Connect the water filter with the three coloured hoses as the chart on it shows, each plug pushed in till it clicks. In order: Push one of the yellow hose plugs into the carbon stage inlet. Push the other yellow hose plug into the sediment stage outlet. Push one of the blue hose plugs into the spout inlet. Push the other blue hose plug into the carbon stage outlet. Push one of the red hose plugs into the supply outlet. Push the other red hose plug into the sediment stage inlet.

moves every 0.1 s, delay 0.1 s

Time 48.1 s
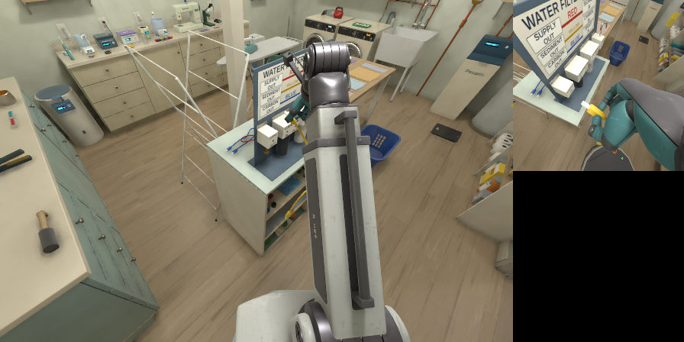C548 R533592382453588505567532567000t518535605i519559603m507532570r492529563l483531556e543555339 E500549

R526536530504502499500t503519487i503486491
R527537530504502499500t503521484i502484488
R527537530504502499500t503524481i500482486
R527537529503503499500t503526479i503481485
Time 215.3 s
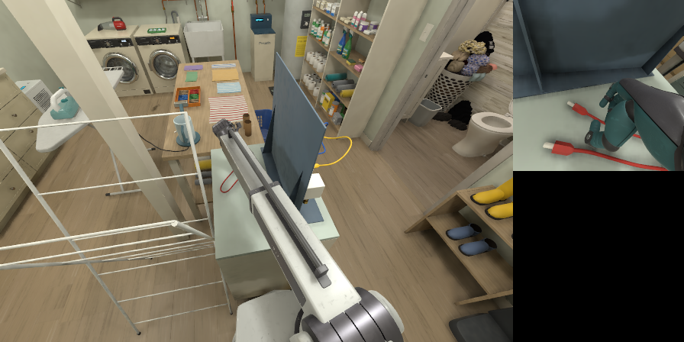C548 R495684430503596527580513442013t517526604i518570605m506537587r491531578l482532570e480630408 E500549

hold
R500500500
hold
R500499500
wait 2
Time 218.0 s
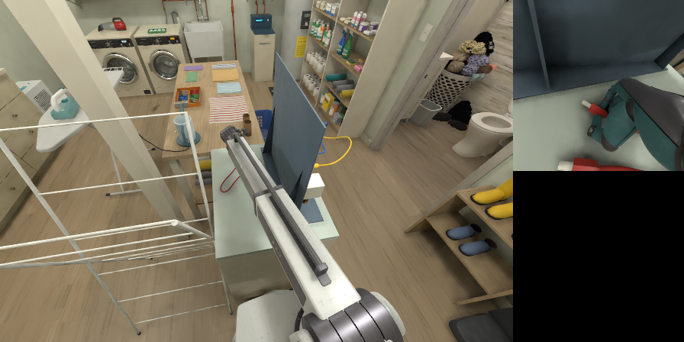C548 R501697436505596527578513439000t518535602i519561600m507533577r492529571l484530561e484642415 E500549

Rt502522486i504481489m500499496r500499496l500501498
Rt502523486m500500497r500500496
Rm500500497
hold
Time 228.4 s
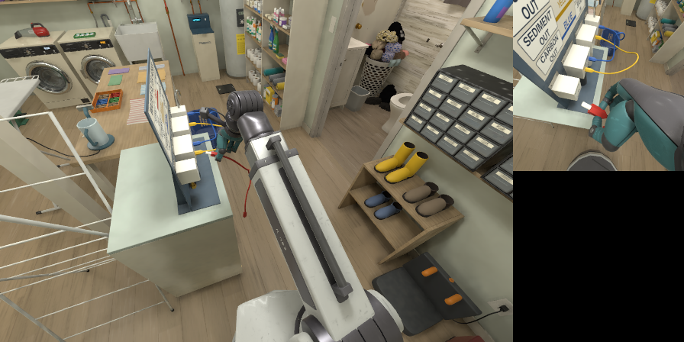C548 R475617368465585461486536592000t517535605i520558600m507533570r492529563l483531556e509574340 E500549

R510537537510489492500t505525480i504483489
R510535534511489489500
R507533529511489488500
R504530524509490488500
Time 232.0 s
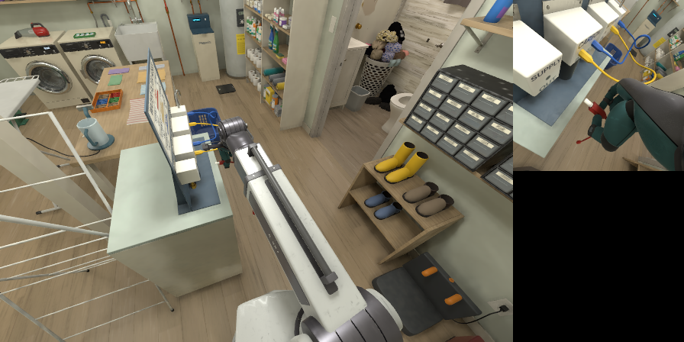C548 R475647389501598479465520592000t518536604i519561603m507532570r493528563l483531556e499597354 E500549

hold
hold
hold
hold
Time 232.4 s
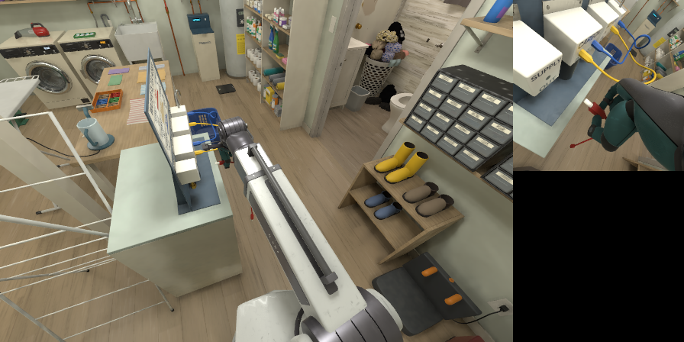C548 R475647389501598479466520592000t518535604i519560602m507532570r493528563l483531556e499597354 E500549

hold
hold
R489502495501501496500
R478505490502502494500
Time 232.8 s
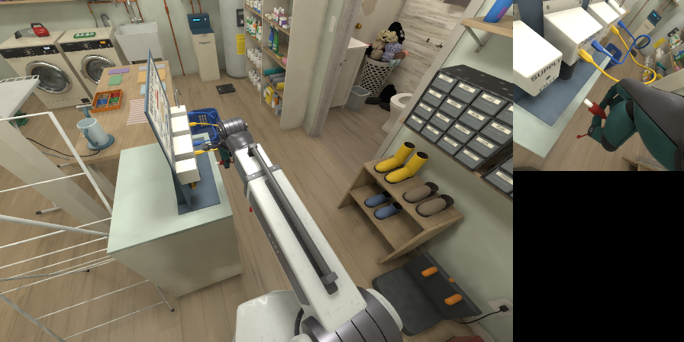C548 R475647389501598479466520592000t518535604i519560602m507532570r493528563l483531556e499597354 E500549

R474504490502501495500t501512493i502490494
R478501492t501515491i503487492
R483499494t501517489i503485490
R487499496t501513493i502489494m500500499
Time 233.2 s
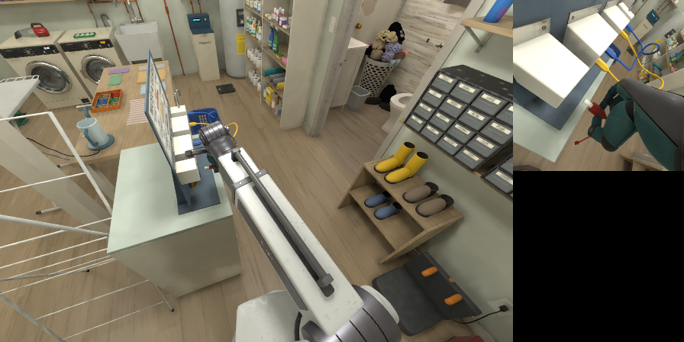C548 R464648384507598481468520593000t518535604i519560602m507532570r493528563l483531556e488598349 E500549

R490500497t501511494i502492495
R492500498
R494500499
R495499499
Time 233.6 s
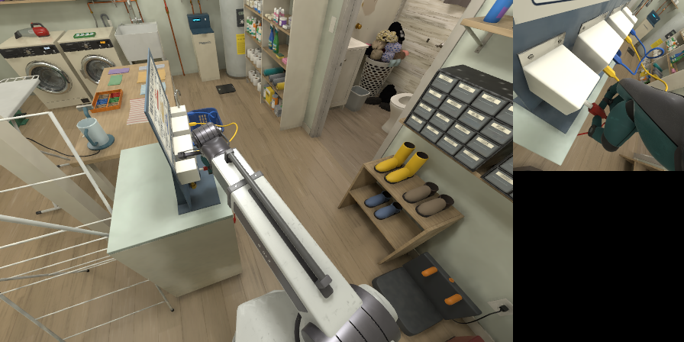C548 R460648383507598482468520593000t518535605i520560602m507532569r493528563l483531556e484597348 E500549

R497498499
R498497500
R499497499t502514492i501489494m500500501
R499497498t503516490i502487492
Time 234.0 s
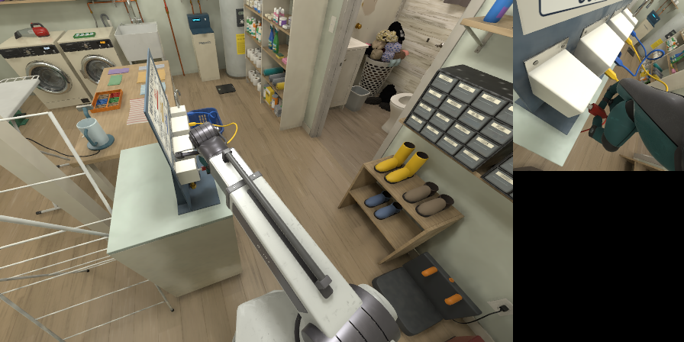C548 R458648382507598481468520593000t517535605i520560602m507532569r493528563l483531556e482597348 E500549

R498499499t504519488i503485491
R496501499t505521486i504483489
Rt505523484i504482487
Rt506524482i505481486
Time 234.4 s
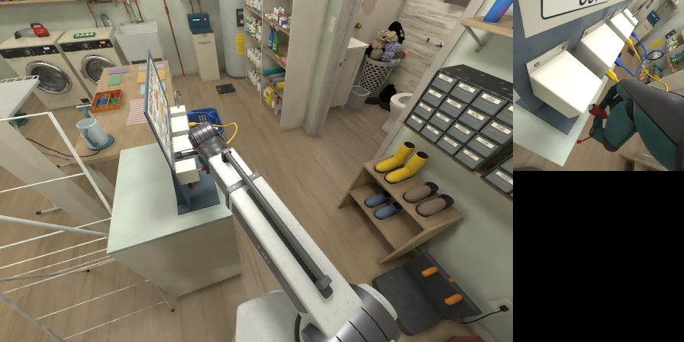C548 R458648382507598481468520593000t516536605i519559602m507532570r493528563l483531556e482597347 E500549

hold
hold
hold
hold
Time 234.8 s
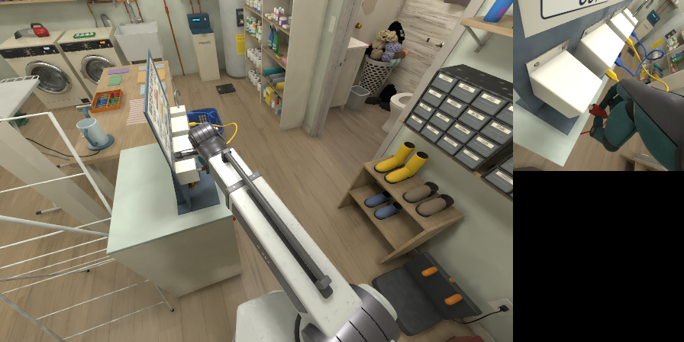C548 R458648382506598481468520593000t516536604i519559602m507532570r493528563l483531556e482597347 E500549

R497500499500500500500
R499500499
R503500500
R508500502
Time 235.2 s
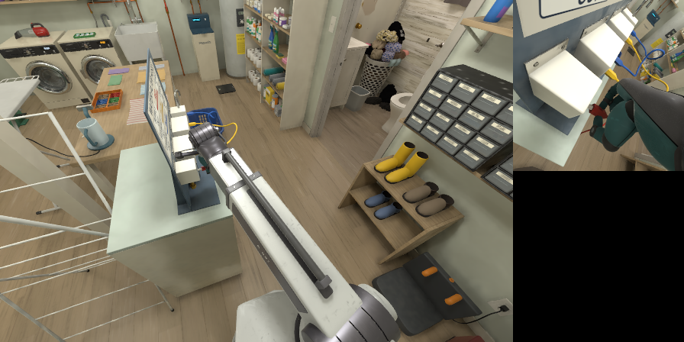C548 R458648382506598481469520593000t516536605i519559602m507532570r493528563l483531556e482597348 E500549

R512499504
R513499505t504522484i504484489
Rt503518488i503487493m500500499l500500499
Rt502513491i502491496r499500498
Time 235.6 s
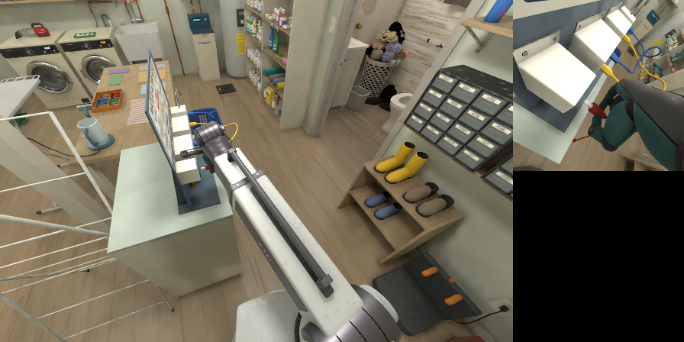C548 R462648383506598481468520593000t518536605i519559601m507532570r493528563l483531556e486597348 E500549

R501500501t501511492i501493497r499500499
Rt501512492l501500501
Rm500500501
hold
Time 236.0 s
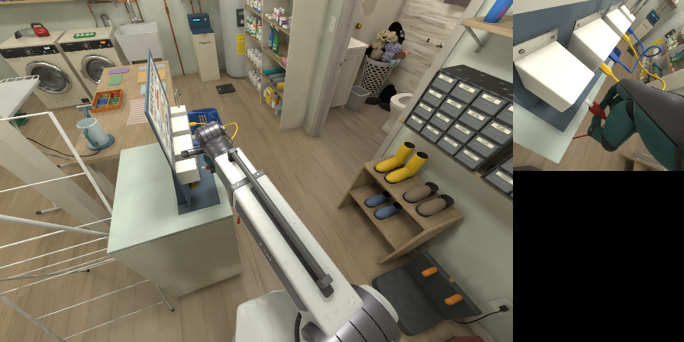C548 R463648384506598481468520593000t519535605i519560602m507532569r492528563l483531555e486597349 E500549

R502500501
hold
hold
hold
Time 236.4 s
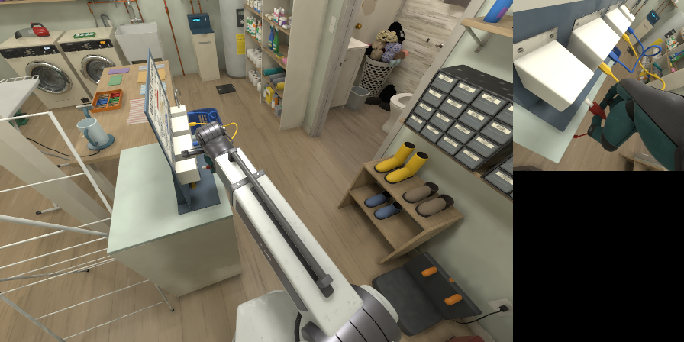C548 R463648384506598481468520593000t519535604i519560602m507532570r492528563l483531555e486597349 E500549

hold
hold
hold
hold
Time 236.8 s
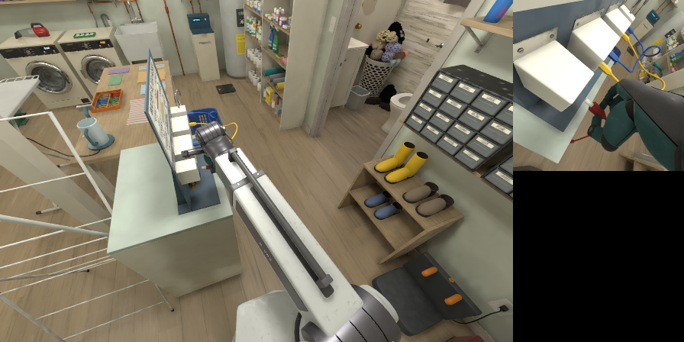C548 R463648384506598481468520593000t519535604i519560602m507532570r492528563l483531555e486597349 E500549

hold
hold
Rt501511493i502491495r500501500l501500502
hold
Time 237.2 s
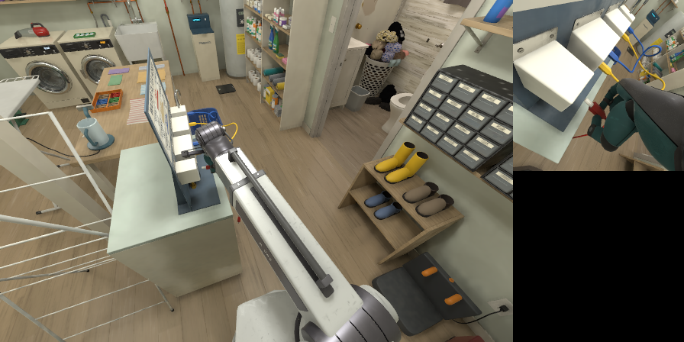C548 R463648384506598481468520593000t519535604i519560602m507532570r492528563l483531555e486597349 E500549

hold
hold
hold
hold
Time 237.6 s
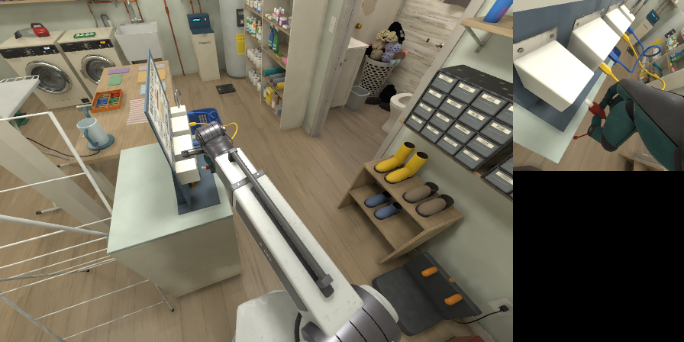C548 R463648384506598481468520593000t519535604i519560602m507532570r492529564l483531556e486597349 E500549

hold
hold
hold
hold
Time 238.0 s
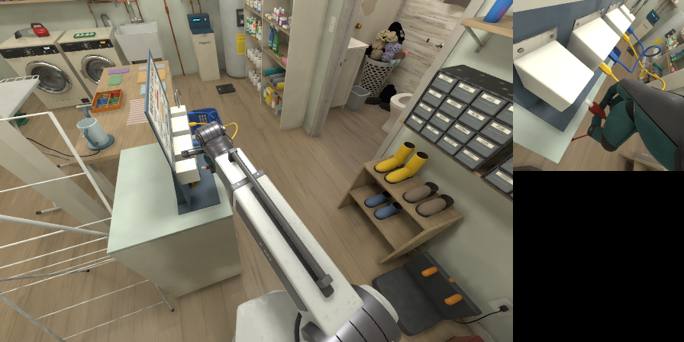C548 R463648384506598481468520593000t519535604i519560602m507532570r492529564l483531556e486597349 E500549

hold
hold
hold
hold
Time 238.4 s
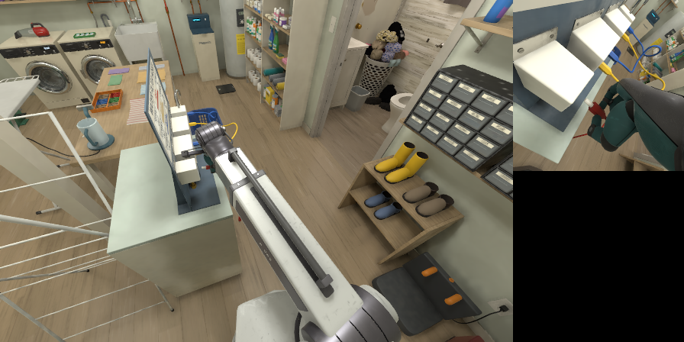C548 R463648384506598481468520593000t519535604i519560602m507532570r492529564l483531556e486597349 E500549

hold
hold
hold
hold
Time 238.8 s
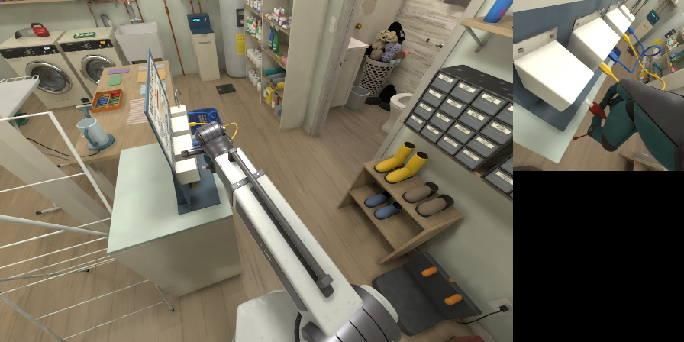C548 R463648384506598481468520593000t519535604i519560602m507532570r492529564l483531556e486597349 E500549

hold
hold
hold
hold
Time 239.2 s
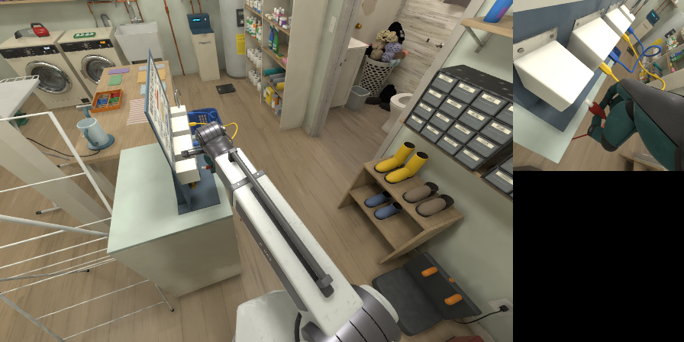C548 R463648384506598481468520593000t519535604i519560602m507532570r492529564l483531556e486597349 E500549

hold
R501500501
R499503501499501500500
R496506501499502501500
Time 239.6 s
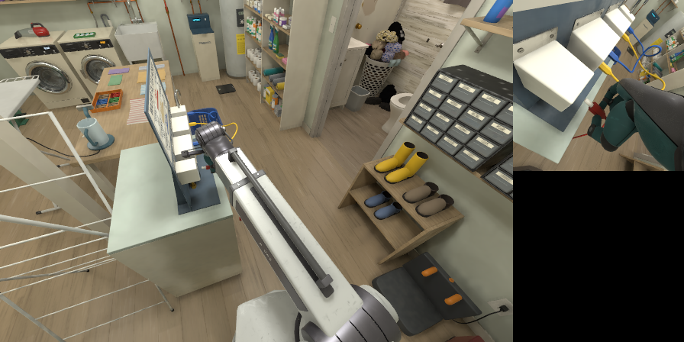C548 R463648384506598481469520593000t519535604i519560602m507532570r492529564l483531556e486597349 E500549

R494504500
R493501499
R494500498
R495499498
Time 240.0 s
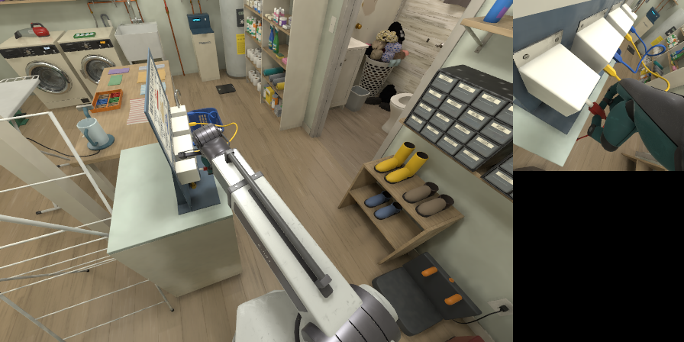C548 R460650383505598480470520593000t519535604i519560602m507532570r492529564l483531556e484598349 E500549

R497497499
R499496499
R500496499t501513492i502488493
R501495499i502489493
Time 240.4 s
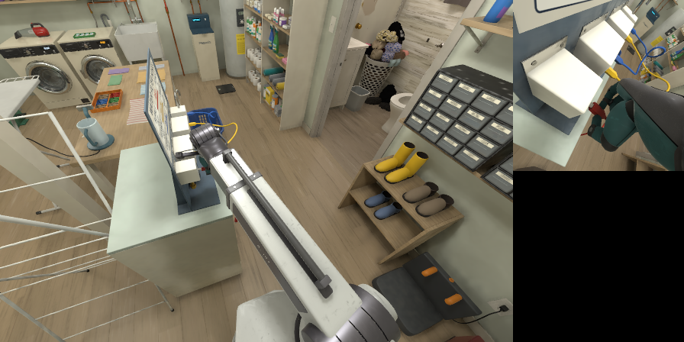C548 R458649382505598480470520593000t519535604i519560602m507532570r492529564l483531556e483598348 E500549

R502495499t500511494i501491495
R502496499t501512493i501489493
R500500499t501515492i501487492
R497503500t501517489i503485490
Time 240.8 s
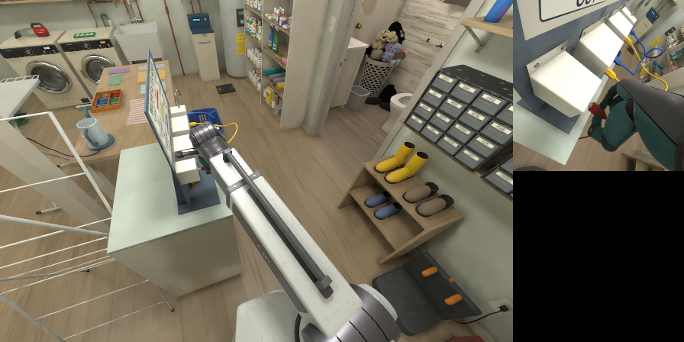C548 R459647382505598480470520593000t519535605i519560602m507532570r492529564l483531556e483597347 E500549

R497503501t502520487i504483488
Rt502521485i503481486
Rt503524483i504480484
hold
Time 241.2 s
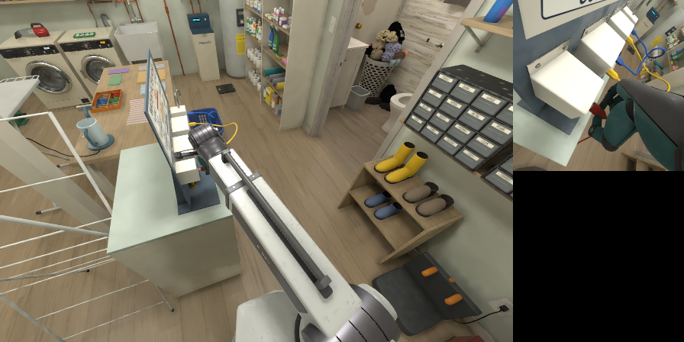C548 R458648382505598480470520593000t518536604i519559602m507532570r492529564l483531556e482597348 E500549

hold
hold
hold
R500498500
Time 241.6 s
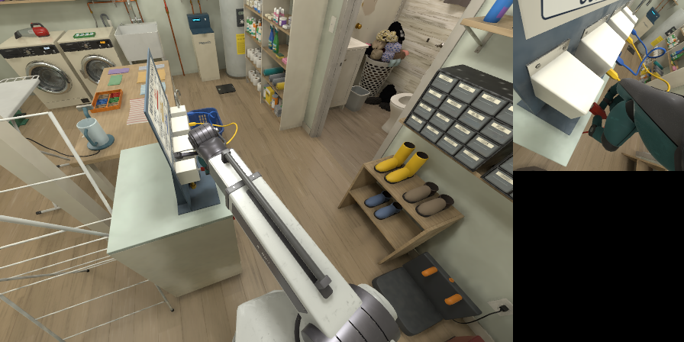C548 R458648382505598480470520593000t517536605i519559602m507532570r492529564l483531556e482597348 E500549

R499497500
R498496500
R498496500
R499496500500500502500
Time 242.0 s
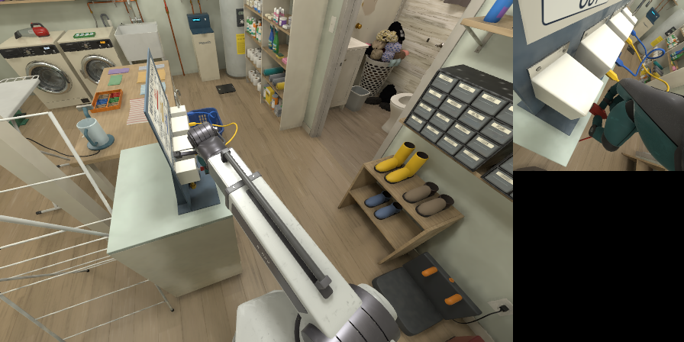C548 R457647382505598480470520593000t517536605i519559602m507532570r492529564l483531556e481597348 E500549

R498496499499501504500
R498496499498501505500
R498496499498501505500
R498498499499500505500
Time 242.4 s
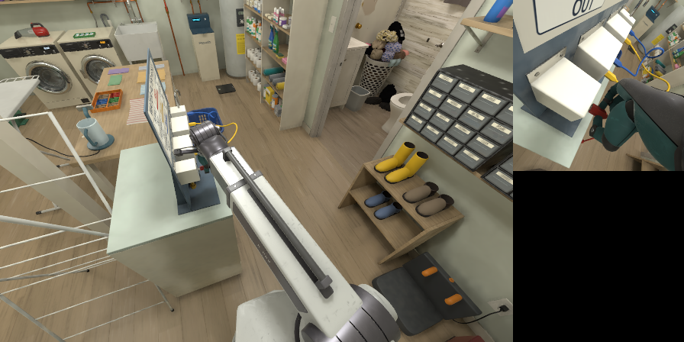C548 R457647382500598478470521593000t516536605i519559602m507532570r492529564l483531556e483596348 E500549

R498500499500501504500
R497499498499504505500
R497498498498508507500
R497497498498509509500
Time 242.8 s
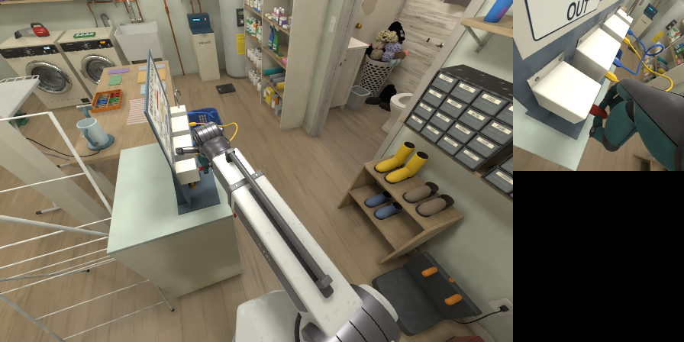C548 R456647381493597477473520594000t516536605i519559602m507532570r492529564l483531556e485597348 E500549

R497497498498507510500t507524482i505481485
R497497498498506510500
R496497497499506509500
R495497497500507504500
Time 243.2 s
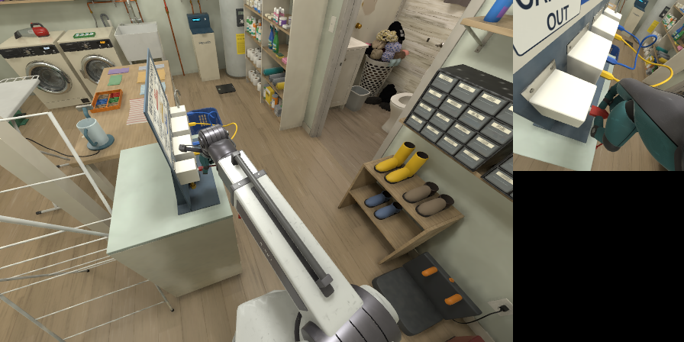C548 R454647381477594476481520596000t514536605i519559602m507532570r492529564l483531556e488598347 E500549

R493497496501507500500
R492498496501505497500t507523481i505481487
R491499496501504497500
R491500496501502497500
